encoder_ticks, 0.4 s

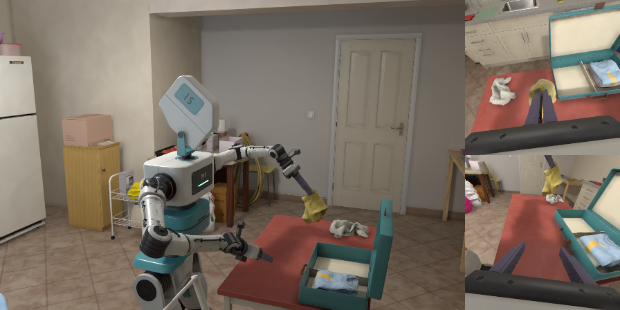R joints 67 58 -94 118 99 -21 -36, 417 -34 142, 21 82 -53, 97 -25 0, 90. L joints 97 85 -85 116 72 -65 36, 530 415 299, 67 1 -75, 2 -100 0, 4. Torso joints 387. Base. Camera 879 -1539 895, -35 91 -21, 93 36 0
2815,2713,976,3394,3172,1812,1640,90,3148,3016,1077,3368,2869,1310,2456,4,387,0,0,2048

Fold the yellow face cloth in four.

2815,2713,976,3394,3172,1812,1640,90,3119,2960,1066,3264,2875,1338,2409,0,387,0,0,2048
